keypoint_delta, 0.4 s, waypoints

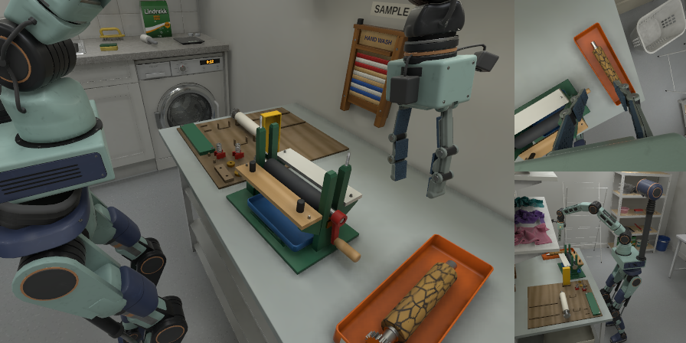R 267 264 383, 15 97 -17, 34 -21 -92, 62. Base. Camera 519, 1 56 83, 100 -1 0

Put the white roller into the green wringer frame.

R449444620515497516469509504 B500500500
